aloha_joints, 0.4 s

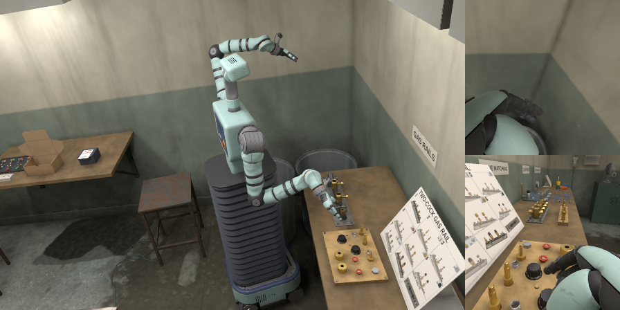R joints -9 2 20 125 -7 -98 135, 314 -495 108, 61 -31 -73, -45 -89 0, 59, tips 13 -10 103, 13 86 105, 5 37 63. L joints 8 145 25 111 -82 65 -59, 426 239 597, 65 -55 -53, -41 -84 36, 81, tips 13 10 103, 18 -89 104, 3 -89 105. Torso joints 376. Base. Camera -292 -1665 1287, 12 84 -53, 96 -24 -16
[0.147, 2.528, 0.441, 1.941, -1.434, 1.135, -1.029, 1.00, 0.013, 0.010, 0.103, 0.018, -0.089, 0.104, 0.003, -0.089, 0.105, -0.150, 0.032, 0.345, 2.182, -0.120, -1.708, 2.352, 0.74, 0.013, -0.010, 0.103, 0.013, 0.086, 0.105, 0.005, 0.037, 0.063, 0.376, 0.000, 0.000, 0.000]

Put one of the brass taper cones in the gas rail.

[0.147, 2.527, 0.441, 1.941, -1.435, 1.134, -1.028, 1.00, 0.013, 0.010, 0.103, 0.018, -0.089, 0.104, 0.003, -0.089, 0.105, -0.303, 0.319, 0.343, 2.090, 0.102, -1.362, 2.286, 0.46, 0.013, 0.004, 0.104, 0.013, 0.067, 0.106, 0.005, 0.037, 0.063, 0.376, 0.000, 0.000, 0.000]
